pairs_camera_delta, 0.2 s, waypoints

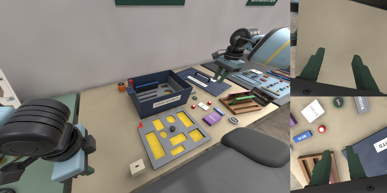R 415 -98 549, -1 73 68, -25 -66 71, 26. L -173 200 301, 0 73 68, -40 -63 67, 49. Base. Head -23 43. Camera 1306, 0 -73 -68

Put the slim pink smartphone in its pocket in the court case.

R: position x=+63 y=+13 z=+3 rotation rx=+0.0 ry=+1.0 rz=+0.3 | head pan=+0.2 tilt=-0.1
